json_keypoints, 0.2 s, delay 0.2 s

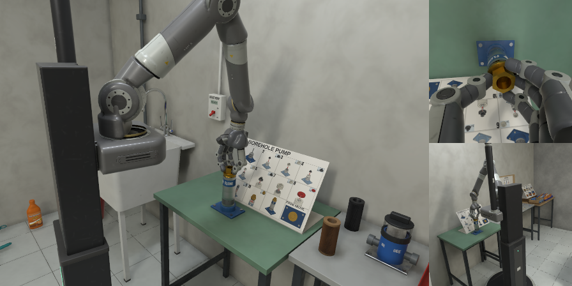R 501 40 205, -3 10 -99, -12 99 10, 31, tips 0 -24 175, 30 15 176, 0 31 179, -30 15 176. Base. Camera -174 -838 659, 53 79 -30, 84 -55 4
{"arm": {"points": [504.8, 27.8, 324.3, 504.1, 15.0, 202.3, 498.3, 65.1, 207.6], "thumb": [0.0, -23.5, 175.5], "index": [30.3, 15.4, 175.7], "middle": [0.0, 30.5, 179.3], "ring": [-30.3, 14.9, 176.1]}, "base": [0.0, 0.0, 0.000]}

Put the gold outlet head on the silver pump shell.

{"arm": {"points": [490.0, 31.7, 323.3, 484.8, 29.4, 202.1, 509.3, 55.1, 205.8], "thumb": [0.0, -14.4, 172.5], "index": [30.3, 15.1, 175.8], "middle": [0.0, 12.7, 174.3], "ring": [-30.3, 15.6, 176.2]}}
